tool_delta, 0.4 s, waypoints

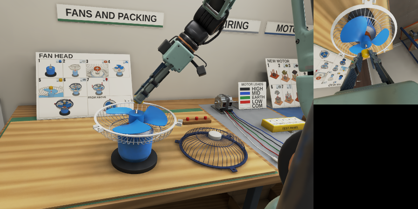R -29 214 632, -61 79 -2, 3 0 -100, 27. Base. Camera 447, 3 36 93, 100 -7 0

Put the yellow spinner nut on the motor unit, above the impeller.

R502507511499500498474 B500500500
